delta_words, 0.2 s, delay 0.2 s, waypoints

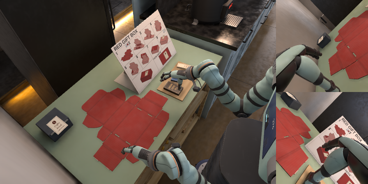R 109 731 627, -29 95 13, -86 -31 40, 81, tips 13 -10 103, 18 89 104, 3 90 105. L -60 728 265, -28 95 13, 86 31 -41, 81, tips 13 10 103, 18 -89 104, 3 -90 105. Base. Camera 853, -6 78 62, 100 7 0

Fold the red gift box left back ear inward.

R left 4 up 1 near 8 tipaway 0t500500500i500500500m500500500 L left 4 down 3 near 8 tipaway 0t500500500 B509576404
